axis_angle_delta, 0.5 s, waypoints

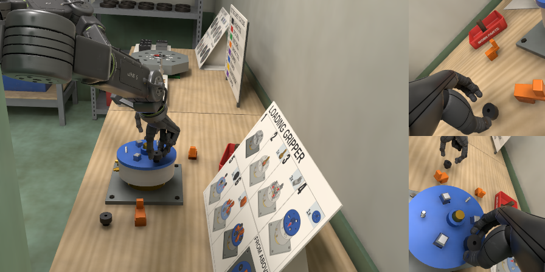R 519 -40 979, -10 -15 -98, 59 79 -18, 28, tips 13 19 105, 20 60 105, 5 59 105, -8 35 47, -18 35 43. L 487 242 912, 0 0 -100, -100 0 0, 34, tips 12 -16 104, 19 -62 105, 5 -63 105, -8 -34 55, -18 -33 50. Base. Camera 538 -916 1447, 10 90 -43, 99 -8 7

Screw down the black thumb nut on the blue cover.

right position: 0.0 0.0 0.0; rotation: 0.01 0.01 1.00 65.4; gripper: 0.9; thumb: 0.0 0.5 0.0; index: 0.0 -0.3 0.0; middle: 0.1 -0.4 0.1; ring: 0.0 -0.1 0.8; little: 0.1 -0.2 0.7
left position: 0.0 0.0 0.0; gripper: 3.4; thumb: 0.0 0.0 0.0; index: 0.0 0.0 0.0; middle: 0.0 0.0 0.0; ring: 0.0 0.0 0.0; little: 0.1 0.0 -0.1
base: 0.0 0.0 0.0
